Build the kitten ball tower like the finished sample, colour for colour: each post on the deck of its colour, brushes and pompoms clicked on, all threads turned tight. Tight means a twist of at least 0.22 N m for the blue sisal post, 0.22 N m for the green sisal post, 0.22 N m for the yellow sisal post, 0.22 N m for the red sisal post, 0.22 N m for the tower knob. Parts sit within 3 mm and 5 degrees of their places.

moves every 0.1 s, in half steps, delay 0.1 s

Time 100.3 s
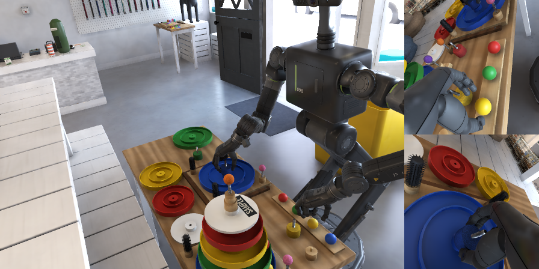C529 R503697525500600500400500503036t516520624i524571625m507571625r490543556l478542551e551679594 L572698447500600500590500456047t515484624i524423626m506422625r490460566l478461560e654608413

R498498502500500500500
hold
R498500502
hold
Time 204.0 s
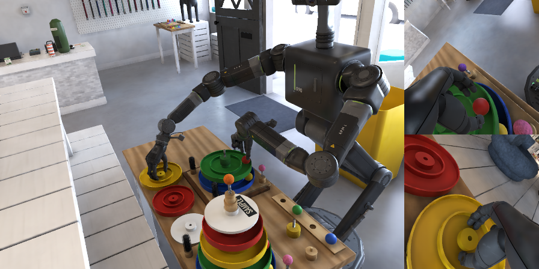C529 R428708541500600500441500420047t515516624i524578625m506578625r490540566l479539560e500627600 L525681527500600500514500401042t515482624i524425625m506424625r490459565l479460559e575649445

R502496500500496500500t500505500i500496500m500495500 Lr500501501l500501501
R504496497500494500500t500504500i500496500m500495500
R504496497i500496500m500495500
R502496500500496500500t500504500i500496500m500495500
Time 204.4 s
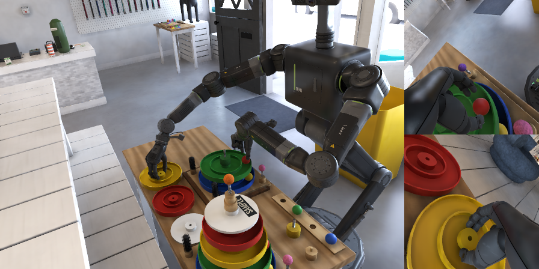C529 R428708541500600500443500418036t515521624i524572625m506571625r490540566l479539560e500628600 L525681527500600500514500401042t515482624i524425625m507424625r490460566l478461560e575649445

R502496500t500504500i500496500m500495500
Rt501500500i500501500m500499500
Rt501508498i500497499m500496498r500500499l500500499
Rt501518496i499493498m500493497r500500497l501500497
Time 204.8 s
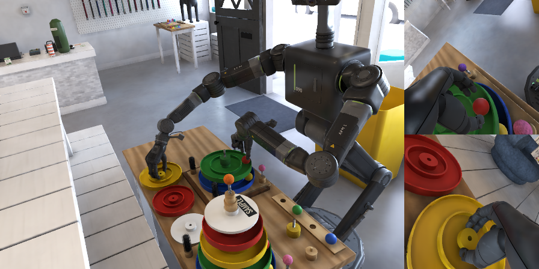C529 R428708541500600500444500417034t515521624i524571625m506570626r490540566l479539560e500628600 L525681527500600500514500401042t515482624i524425625m507424625r490460566l478461560e575649445

Rt502523494i499490498m500489496
R502492500500498500500t501522494r500500497l501501497 L504494497500498500500t500503500i500497500m500497500
R502478500t501522494i499489498m499488496r500500497l501500497 L504482491500492500500t500507500i500493500m500493500
R504454499500496502500r500500497l500500498 L510470476500484500500
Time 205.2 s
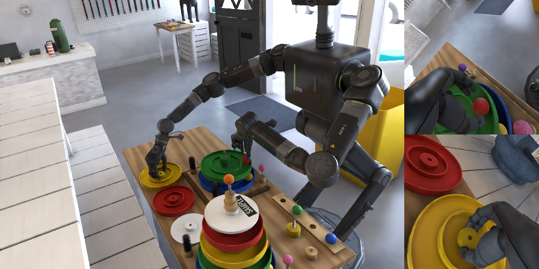C529 R428707541501600500445500417031t515523624i524569625m506569625r490540562l479540556e500627600 L526680526500600500516500401049t515485624i524422625m507421625r490460566l478461560e575649444

R508416499500490502500r500500497l500500498 L523472439500470500500
R517384495500486500500e490432545 L537482402500458502500
R539370491500482500500r500501497l500501498e494420554 L546496376500450500500
R564374484500480500500 L549508367500446500500
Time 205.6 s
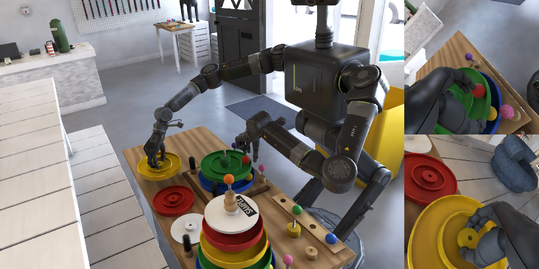C529 R431687540500600500452500412030t515523624i524568625m506569625r490540559l479540553e498615610 L531676509500600500541500409056t514489624i524418625m507417625r490460566l478461560e591647431

R590392482502480500500 L549516367500446500500
R608414478502480498500r500501498l500501499 L549522369500446500500
R622434476500480498500 L547524369498446498500
R627446473500480498500e518464545 L547524367498446498500
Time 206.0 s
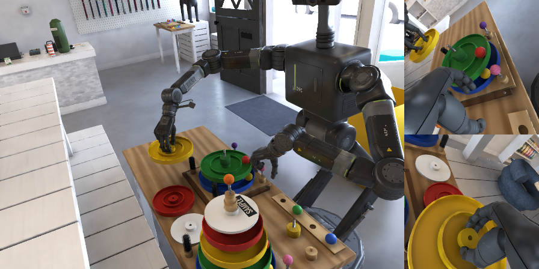C529 R448670537500600500463500407030t515523624i524568625m506569625r490541557l478541552e500605619 L540679485499600501569501428056t514489624i524418625m507417625r490460566l478461560e613643420

R633456472500480500500r499502499l500501499e514468532 L547526369500446500500
R635462469500480500500e513474526 L548528371500448500500
R637472471500480498500e509482517 L544530376498450500500
R637478471500480498500e503486504 L540530383498452500500
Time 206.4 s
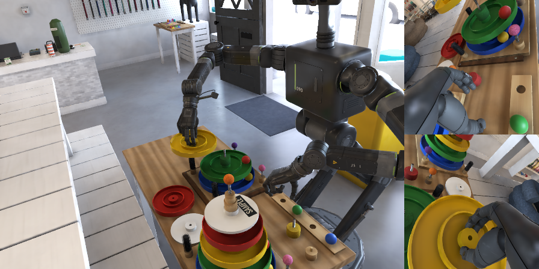C529 R479661530499600500478500402030t515523624i524568625m506569625r490543556l478542551e504598628 L551686455500600500593500463056t514489624i524418625m507417625r490460566l478461560e643626414

R631498472500482498500e497494496 L531530415500462500500
R617512475500482498500 L519526450500476500500
R578524484500486498500 L506512479498488500500
R539536493500490498500 L501506494
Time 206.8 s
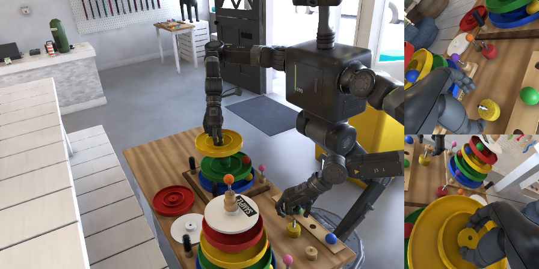C529 R501662526499600500489500401030t515523624i524568625m506569625r490543556l478542551e503597627 L555691443499600500598501481056t514489624i524418625m507417625r490460566l478461560e649619413

R510526498
hold
hold
hold
hold
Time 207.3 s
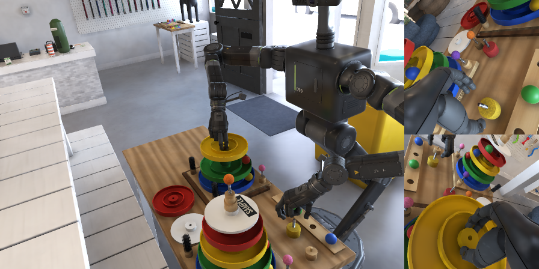C529 R503666525500600500492500400030t515523624i524568625m506569625r490543556l478542551e503600625 L555691443500600500598500482056t514489624i524418625m507417625r490460566l478461560e649619413

hold
R497500505 L498500502
hold
hold
L500498502
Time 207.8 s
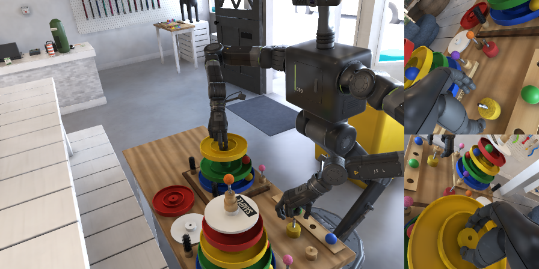C529 R503666525500600500492500400030t515523624i524568625m506569625r490543556l478542551e503600626 L555692443500600500598500482056t514489624i524418625m507417625r490460566l478461560e649620413

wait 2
R500500502
R502502502
R502504500
R502506500
R500508500
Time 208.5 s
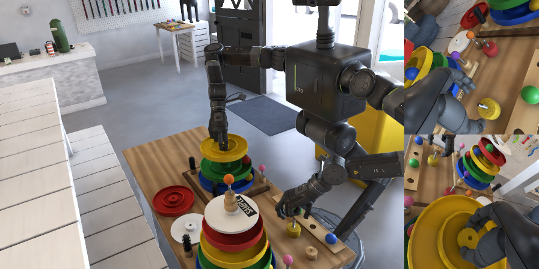C529 R503667525500600500492500400030t515523624i524568625m506569625r490543556l478542551e503601625 L555692443500600500598500482056t514489624i524418625m507417625r490460566l478461560e649620413

R500510502
R500510502
R500510502
R500510500
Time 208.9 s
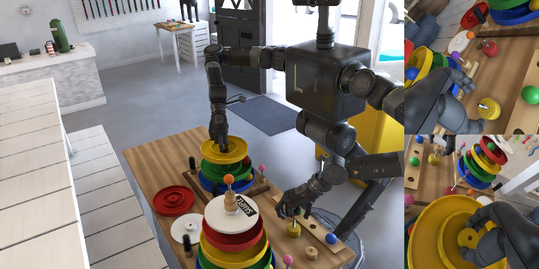C529 R503669525500600500492500400030t515523624i524568625m506569625r490543556l478542551e502602625 L555692443500600500598500482056t514489624i524418625m507417625r490460566l478461560e649620413

R500510500
R500510502
R498510502
R498510502
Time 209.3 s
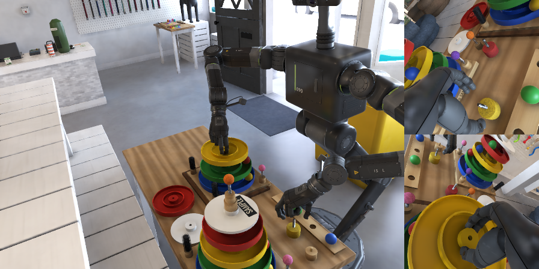C529 R503672525500600500492500400030t515523624i524568625m506569625r490543556l478542551e502603625 L555692443500600500598500482056t514489624i524418625m507417625r490460566l478461560e649620413

R500510500
R500510500
R500510502
R500510502
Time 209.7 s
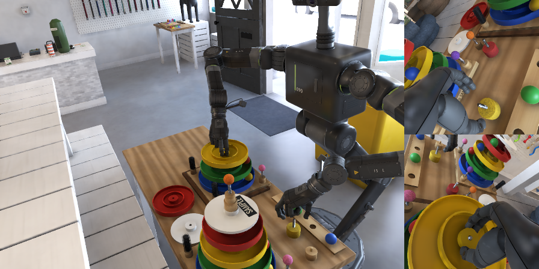C529 R503675525500600500492500400030t515523624i524568625m506569625r490543556l478542551e502604624 L555692443500600500598500482056t514489624i524418625m507417625r490460566l478461560e649620413

R500510502
R500508502
R500504502
hold
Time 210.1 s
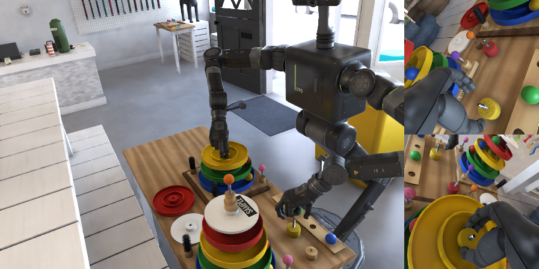C529 R503677525500600500492500400030t515523624i524568625m506569625r490543556l478542551e502605624 L555692443500600500598500482056t514489624i524418625m507417625r490460566l478461560e649620413

Rt500522494i498490497m501489496
hold
hold
Le495490497
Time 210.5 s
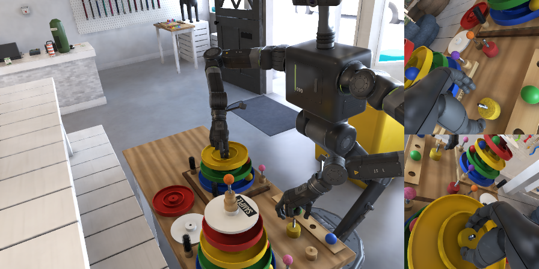C529 R503677525500600500492500400030t514523624i524568625m507569625r490543556l478542551e502605624 L555692443500600500598500482056t514489624i524418625m507417625r490460566l478461560e649620413

Le491480494
hold
Le491482494
hold
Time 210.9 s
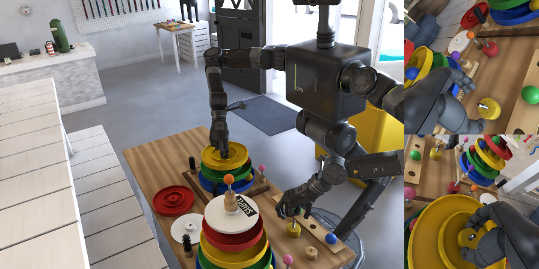C529 R503677525500600500492500400030t514523624i524568625m507569625r490543556l478542551e502605624 L555692443500600500598500482056t514489624i524418625m507417625r490460566l478461560e647616412

Le491480494
Rt503522494
Le491484496
Le491486496
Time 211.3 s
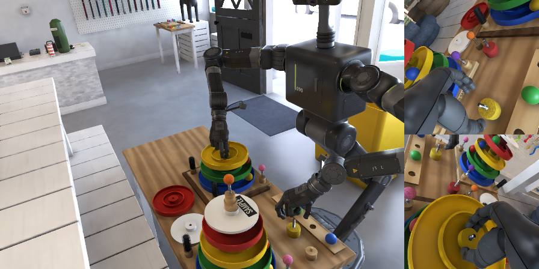C529 R503677525500600500492500400030t514523624i524568625m507569625r490543556l478542551e502605624 L555691443499600500598500482056t514489624i524418625m507417625r490460566l478461560e646614411

hold
Le493484495
hold
Le489484496
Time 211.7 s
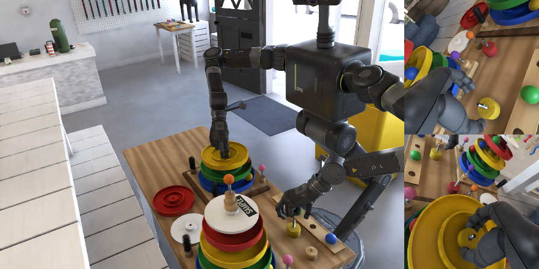C529 R503677525500600500492500400030t514523624i524568625m507569625r490543556l478542551e502605624 L555691443499600500598501482056t514489624i524418625m507417625r490460566l478461560e644610410

hold
Le491490498
hold
hold
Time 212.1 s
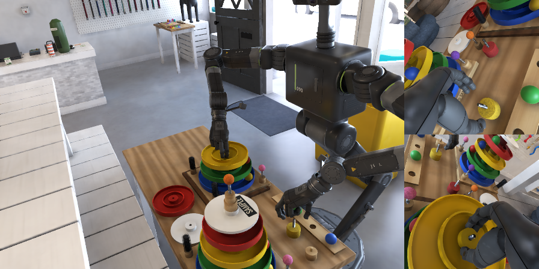C529 R503677525500600500492500400030t514523624i524568625m507569625r490543556l478542551e502605624 L555691443499600500598501482056t514489624i524418625m507417625r490460566l478461560e643608410

hold
R500500500t502519495i498491498m499491497 L500504502
R500498500t501508498i499496499m500496499 L500512502
Rt500499500i500501500m501500500 L500524502
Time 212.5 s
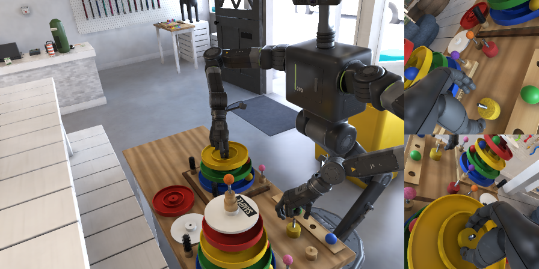C529 R503677525500600500492500400031t514523624i524568625m506569625r490543556l478542551e502605624 L555693443500600500598500482056t514489624i524418625m507417625r490460566l478461560e642609410

R500498500500498500500t500499500m501501500 L498534502
Rt500499500i500502500m500502500 L498540502
R500496502t500499500i500502500m500502500 L500542500
R500486502t500496500i500505500m500505500 L500540500500500500500
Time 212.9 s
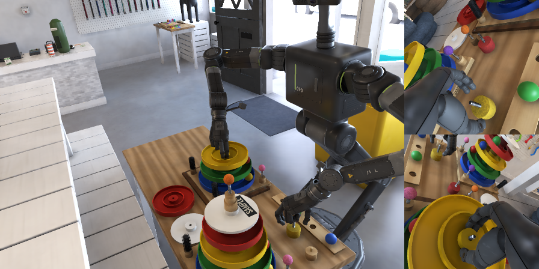C529 R503677525500600500493500400035t514520624i524570625m507571625r490543556l478542551e502605624 L555700443500600500598500482056t514489624i524418625m507417625r490460566l478461560e640611410

R500474502t500496500i500505500m500506500r500499502l500499501 L500538502
R500464500i500504500m499504500r500498506l501498505 L500528502
R500464502500502500500r500498504l501497505 L500518500
R500474502i500501500r500499506l501499505 L500508500
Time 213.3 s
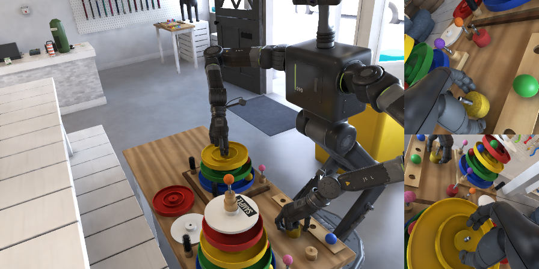C529 R503672525500600500493500400044t514517624i524576625m507577625r490541560l478540554e502603625 L555707443500600500598500482056t514489624i524418625m507417625r490460566l478461560e637615410

Rt501500500r500499505l500500503
Rl500500503
Rr500500502
Rr500500501
R500500500l501500501 Lt501493500i500505500m500505500
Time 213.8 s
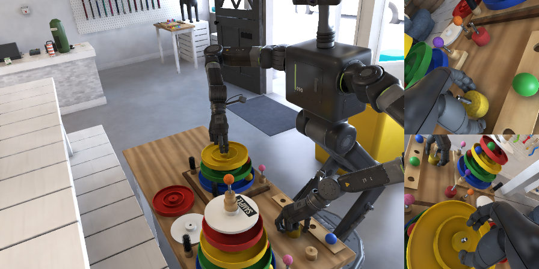C529 R503670525500600500492500400045t515517624i524576625m506577625r490540565l478539559e503602625 L555708443500600500598500482056t514489624i524418625m507417625r490460566l478461560e637616410

L500498500500498500500
L500498500500496500500i500505500m500505500
L500498502500494500500t500496500i500505500m500505500
Lt500496500i500505500m500505500
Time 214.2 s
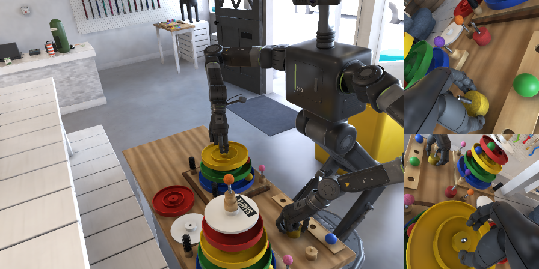C529 R503670525500600500492500400045t515517624i524576625m506577625r490540566l479539560e503602625 L555708443500600500599500484044t515482624i524424625m507423625r490460566l478461560e637616410

L500498500500496500500i500505500m500505500
L500498500500496500500t500500499i499500500m500501500
Lt501489498i499504499m499504498r500500499l500499499
Lt502478495i499509498m499509497r500500497l501500497
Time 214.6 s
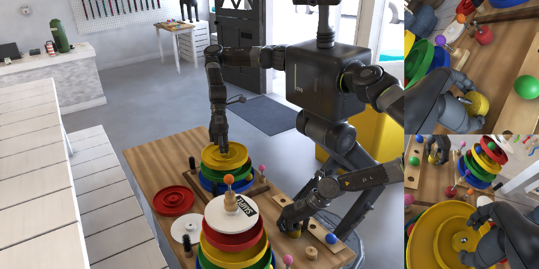C529 R503670525500600500492500400045t515517624i524576625m506577625r490540566l479539560e503602625 L555708443500600500599500487040t515481624i523426625m506427625r490460566l478461559e637616410

Lt502471492i499514497m499513496l501499497
Lr500500497
R498496502t500497500i500503500m500503500 L500496502i498515497m500515496r500500497l501500498
R492482503500504500500t500492500i500509500m500509500 L500480502500498500500r500500497l500500498
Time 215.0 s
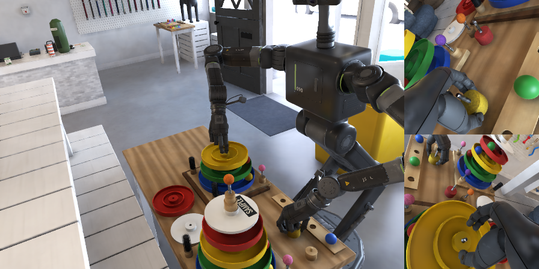C529 R503670525500600500492500400046t515516624i524577625m506578625r490540566l479539560e503602625 L555707443500600500599500487036t516477624i524427625m505427625r490460562l479460556e637616410

R481470508500512500500t500487500i500514500m500513500e504478511 L499460504500494500500r500500497l500500498
R447472522500522500500t500484500i500516500m500516500 L487430519500490500500
R409488537500530500500t500482500i500517500m500517500 L475408539500484500500r500499497l500499498e487480496
R380508546500536500500t500485499i499513500m500514500 L457404565500480500500e458496493
